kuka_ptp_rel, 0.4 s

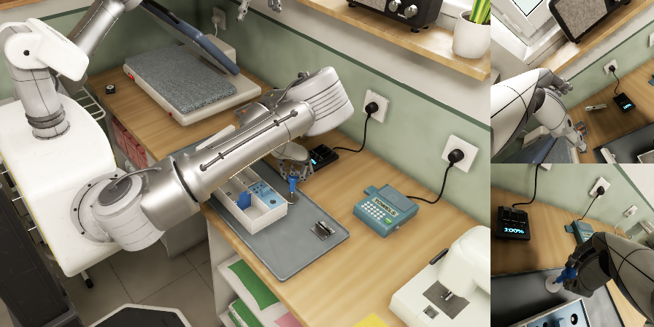R joints 106 38 -113 100 -107 75 -51, 607 -120 102, 1 0 -100, 75 -66 1, 20, tips 16 32 133, 26 68 135, 7 68 135, -11 44 67. L joints 103 53 -58 100 80 -98 68, 665 112 503, 0 0 -100, -100 0 0, 104, tips 9 10 133, 25 -112 135, 6 -113 135, -11 -113 131. Torso joints 728. Camera -45 -727 938, 46 59 -66, 78 -62 -1

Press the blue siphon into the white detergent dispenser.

R: PTP_REL {A1 0.49, A2 0.36, A3 0.18, A4 0.31, A5 0.39, A6 0.23, A7 -0.27}
R: GRIP(5.2)
R: SET_ring({ring_x 0.0, ring_y 1.0, ring_z -2.7})
L: PTP_REL {A1 0.02, A2 0.05, A3 0.03, A4 0.12, A5 0.03, A6 -0.04, A7 0.08}
